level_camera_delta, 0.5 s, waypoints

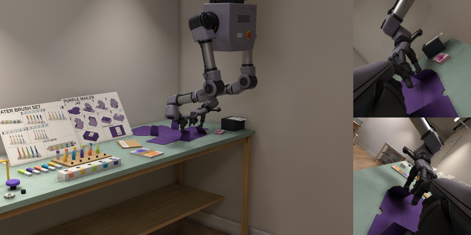R 123 634 2911, -28 91 -30, -62 -41 -67, 29, tips 15 18 109, 24 81 110, 5 43 74, -11 40 66, -27 38 60. L 62 634 2825, 18 91 37, -40 42 -82, 29, tips 15 -18 108, 24 -80 109, 5 -44 74, -11 -40 66, -27 -38 60. Base. Camera 693, 0 19 98, 100 0 0

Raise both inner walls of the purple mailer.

R514476522506507494496t500501500i499494500m500500500r500499500l500499500 L484478480492494504497t500499500i499505500m500500501r500501500l500500500 B500500500
